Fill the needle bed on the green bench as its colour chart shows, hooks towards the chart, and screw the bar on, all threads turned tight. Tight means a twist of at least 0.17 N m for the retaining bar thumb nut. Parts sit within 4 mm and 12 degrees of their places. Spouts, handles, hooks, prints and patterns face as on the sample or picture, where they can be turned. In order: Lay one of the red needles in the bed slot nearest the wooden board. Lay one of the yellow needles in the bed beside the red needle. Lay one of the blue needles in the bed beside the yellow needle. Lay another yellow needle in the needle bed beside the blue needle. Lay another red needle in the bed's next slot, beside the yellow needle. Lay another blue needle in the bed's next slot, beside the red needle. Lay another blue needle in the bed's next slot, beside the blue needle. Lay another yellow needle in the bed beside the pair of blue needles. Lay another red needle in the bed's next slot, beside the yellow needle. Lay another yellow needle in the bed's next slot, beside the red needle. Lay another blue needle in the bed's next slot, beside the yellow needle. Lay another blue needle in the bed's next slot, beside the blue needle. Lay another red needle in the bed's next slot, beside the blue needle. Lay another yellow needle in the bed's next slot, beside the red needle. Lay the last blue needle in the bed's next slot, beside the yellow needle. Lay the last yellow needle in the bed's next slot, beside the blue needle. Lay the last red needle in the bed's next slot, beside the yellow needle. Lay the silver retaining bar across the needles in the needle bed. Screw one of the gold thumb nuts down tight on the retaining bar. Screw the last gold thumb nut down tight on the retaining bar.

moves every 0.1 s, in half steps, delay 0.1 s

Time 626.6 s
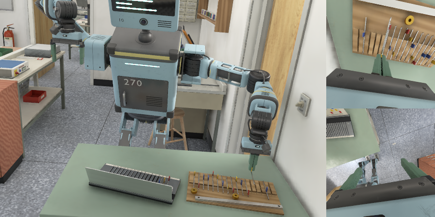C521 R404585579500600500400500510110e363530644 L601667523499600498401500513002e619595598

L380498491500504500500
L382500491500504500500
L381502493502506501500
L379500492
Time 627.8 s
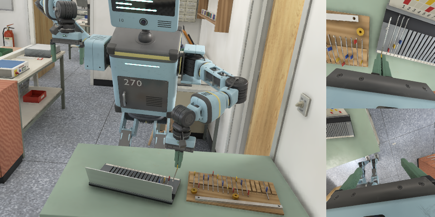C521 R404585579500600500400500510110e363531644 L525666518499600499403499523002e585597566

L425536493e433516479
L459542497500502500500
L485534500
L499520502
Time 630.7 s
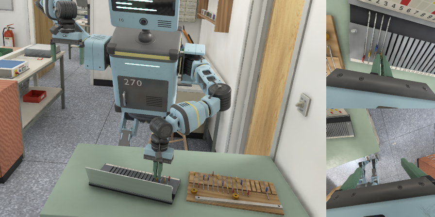C521 R404585579500600500400500510110e363530644 L508679517500600499403500525005e569605561

L515446498
L535444495500498500500
L565456492
L595476488500496500500
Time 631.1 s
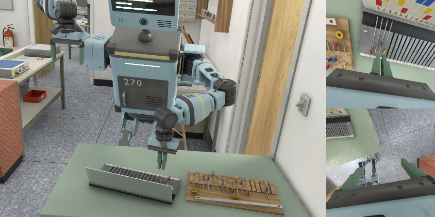C521 R404585579500600500400500510110e363530644 L513667516500600498403500525005e574599562

L614494487502494501500
L619500484500494500500e569490534
L619500484500496500500e566488538
L618498486500496500500
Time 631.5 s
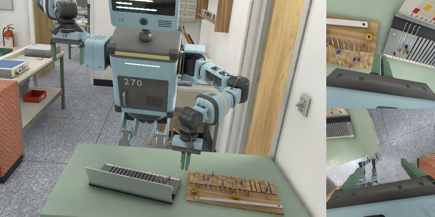C521 R404585579500600500400500510110e363530644 L537666513500600498402500521005e589597568

L620502487500494500500
L619500484500494500500
L619500484501496498504
L618500486501496498500
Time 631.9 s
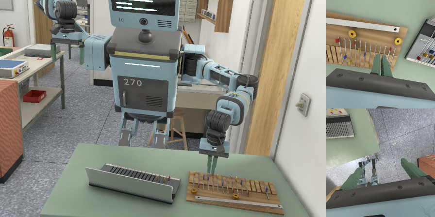C521 R404585579500600500400500510110e363530644 L563666510499600498402500517007e600596576

L618500486500494500500
L618500486
L608512487498496499500
L586530489e503508503
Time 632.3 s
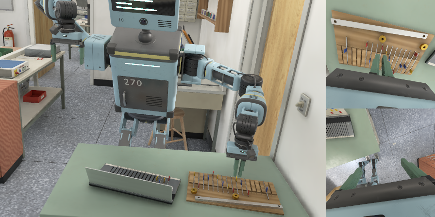C521 R404585579500600500400500510110e363530644 L589666507499600498401500514008e606596582

L556542493501498498500
L526540495501498498500
L504530499
L500512500
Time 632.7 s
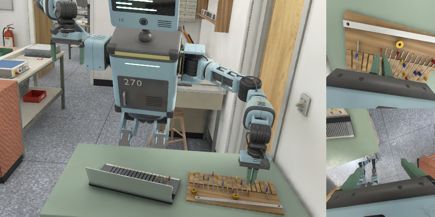C521 R404585579500600500400500510110e363530644 L599674506500600499401500513008e605600582

hold
hold
L500500500
L500502500
L499510496
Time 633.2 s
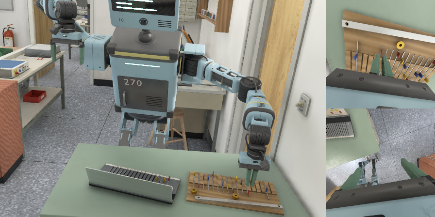C521 R404585579500600500400500510110e363530644 L599675506500600498401500512008e606600582

L498518491
L496524491
L498526493
L501526496
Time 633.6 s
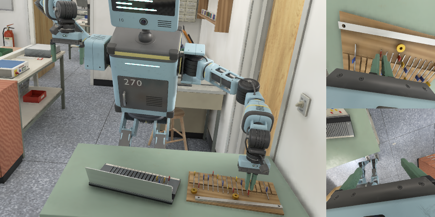C521 R404585579500600500400500510110e363530644 L598679505500600498401500512008e603602580

L501522498
hold
L500504500500500500492
hold
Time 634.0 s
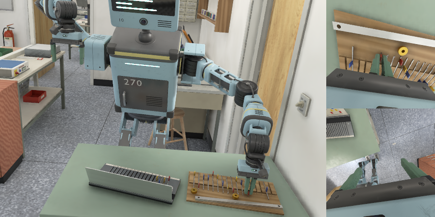C521 R404585579500600500400500510110e363530644 L598683504500600499401500512008e602604579

hold
hold
L500498500
L500484500
L500466500
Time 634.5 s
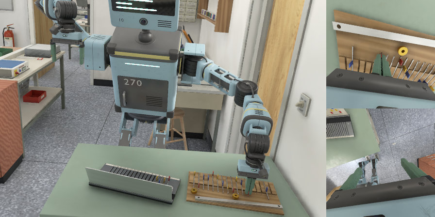C521 R404585579500600500400500510110e363530644 L598682504500600499401500512002e602604579

L498452501500502500500
L491444502500508500500
L472444504502528501500
L452452509502550501500
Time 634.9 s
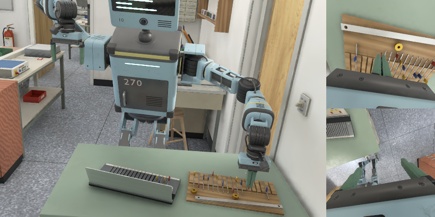C521 R404585579500600500400500510110e363530644 L598673504500600498401500515002e604600580

L436472513502564501500
L430488513502570501500
L425498514502574501500e492492491
L425500514502574501500
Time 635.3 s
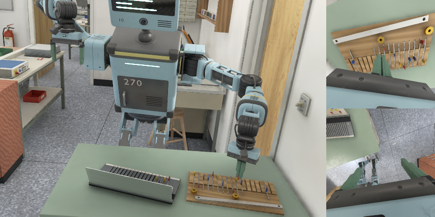C521 R404585579500600500400500510110e363530644 L585666507500600499417500556002e605597581

L425500514502574501500
L425502514500574500500
L428502513499574502500
L428500513501574502500
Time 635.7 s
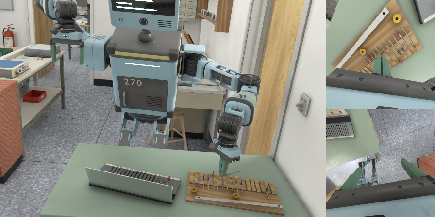C521 R404585579500600500400500510110e363530644 L569666510500600499459501591002e603596578

L428500513502574501500
L425500514500574500500e473496478
L425500514500574500500
L426498512500574500500
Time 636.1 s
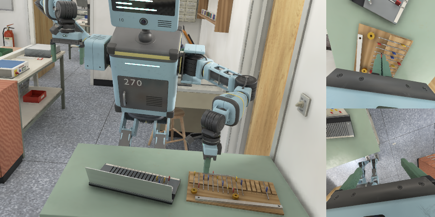C521 R404585579500600500400500510110e363530644 L553666513500600500513500599002e598596575

L428500513500574500500
L428500513500576500500
L428500513500574500500
L425500514500574500500
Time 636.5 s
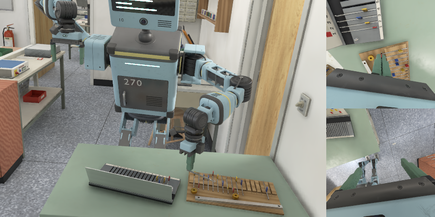C521 R404585579500600500400500510110e363530644 L538666515500600499564501577002e591597570

L425500514500574500500e459496478
L426500512499574502500e460494480
L426498512499574502500
L428502513500574500500
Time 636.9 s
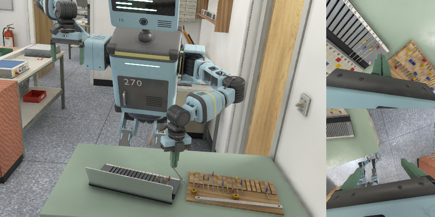C521 R404585579500600500400500510110e363530644 L520666518499600498597501525002e580596564

L432518512500570500500
L440534512499560502500
L464540508499538502500
L487538502500516500500
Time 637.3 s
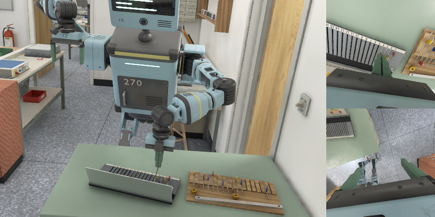C521 R404585579500600500400500510110e363530644 L507670521499600499598501482002e572599561

L498524501
hold
hold
hold
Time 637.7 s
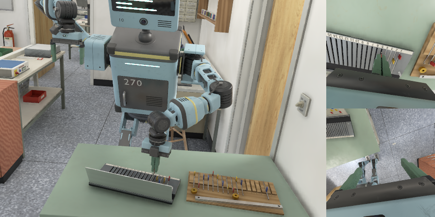C521 R404585579500600500400500510110e363530644 L505675521499600499597501475002e570602561

L501508498496500501500
L499516498493500502500
L498520499493500502500
L501518498493500502500
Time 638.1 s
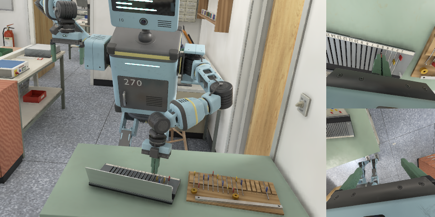C521 R404585579500600500400500510110e363530644 L505677521498600496597501475002e571602561

L500518500
L500516500
L501510504
L502506509
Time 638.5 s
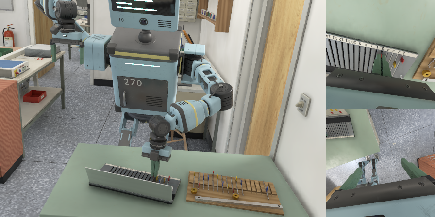C521 R404585579500600500400500510110e363530644 L505681521497600493597501475002e571604562

L502504509504500499500
L499504504507500498500
L500504500507500498500
L500504500506500500500
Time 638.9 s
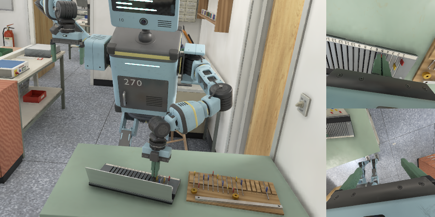C521 R404585579500600500400500510110e363530644 L505681522498600496597501475002e571605562

hold
hold
L500504500500500500510
L500504500500500500506
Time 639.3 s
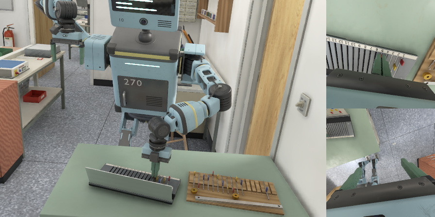C521 R404585579500600500400500510110e363530644 L505682522498600498597501475003e570605562

L500500500
L500484500
L501468498
L501456498500498500500
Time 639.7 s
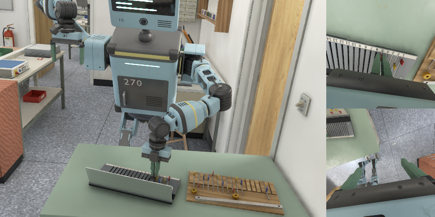C521 R404585579500600500400500510110e363530644 L505680522498600498597501475005e570605562

L506450500501494498500
L523444498500480500500
L547446497500462500500
L568466495500446500500e553474517
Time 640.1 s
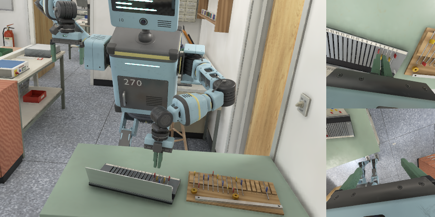C521 R404585579500600500400500510110e363530644 L511668522499600498599501490005e576598563

L579486494502436499500
L585498493502430499500
L585502495500430500500
L585500495500430500500
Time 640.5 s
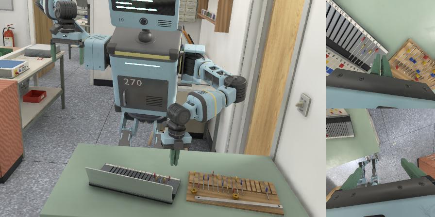C521 R404586579500600500400500510110e363530644 L526666520500600499594501533005e585596566

L585500493500430500500
L585500493501430498500
L585500493501430498500
L585500493500430500500
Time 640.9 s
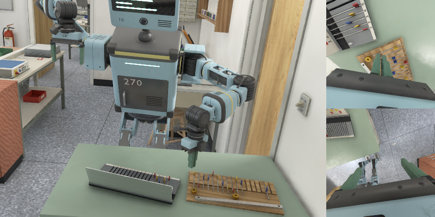C521 R404585579500600500400500510110e363530644 L544666519500600499566501576005e596596573

L585500495500430500500e537492529
L585500495500430500500
L583500493500430500500
L585500493500430500500
